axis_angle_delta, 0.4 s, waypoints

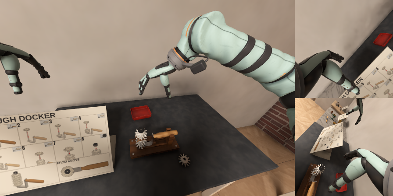R 465 -84 347, 0 0 -100, 41 91 0, 81, tips 13 -10 103, 19 89 104, 4 90 105. L 489 275 397, 0 0 -100, -100 0 0, 81, tips 13 10 103, 18 -89 104, 3 -90 105. Base. Camera 185 -13 531, 81 -13 -58, -14 -99 3

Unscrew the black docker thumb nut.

right position: 0.0 1.3 -1.4; thumb: 0.0 0.4 0.1; index: 0.0 -0.8 0.1; middle: 0.1 -0.5 0.0
left position: 0.0 0.0 0.0
base: 0.0 0.0 0.0
